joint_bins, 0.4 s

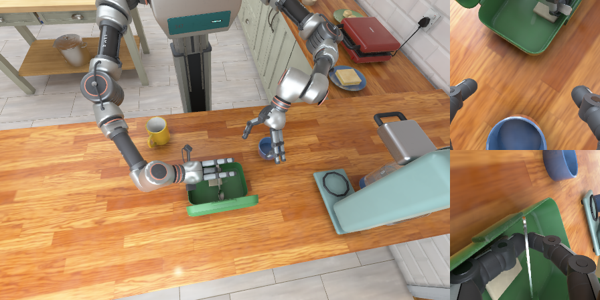R joints 63 27 -84 43 -37 66 100, 687 -104 42, -3 86 -50, 36 48 80, 0, tips 0 -7 143, 23 93 138, 0 7 146, -23 92 137. L joints 71 30 -71 79 -101 62 -116, 667 50 122, 30 -48 -83, -92 -37 -12, 95, tips 0 57 145, 23 -102 130, 0 -56 147, -23 -101 130. Torso joints 798. Base. Camera 983 -213 742, -46 20 -86, 33 94 5

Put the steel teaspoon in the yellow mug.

130 131 128 134 127 127 132 0 128 128 128 128 124 130 128 128 128 128 121 132 128 128 128 128 128 128 128 192 128 128 128 128 128 128 128 128 128 128 128 128 128 128 128 128
